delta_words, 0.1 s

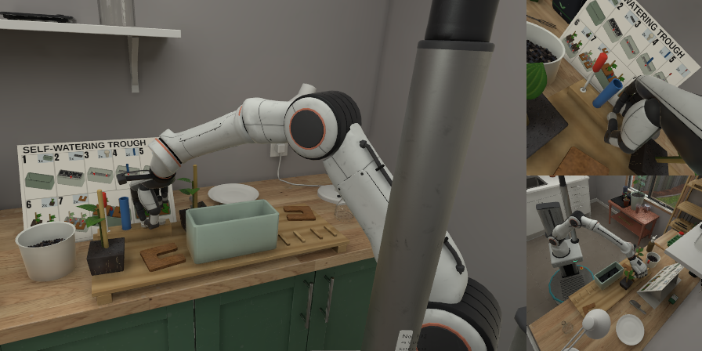R -310 504 902, -2 100 3, -61 -3 79, 5, tips 25 47 154, 26 85 157, 9 62 104, -14 57 93, -30 56 84. Base. Camera 579, 2 35 94, 100 -5 0

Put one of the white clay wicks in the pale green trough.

R up 1 close 5t500503499i500495498m500500495r500500496l501500496 B500500500
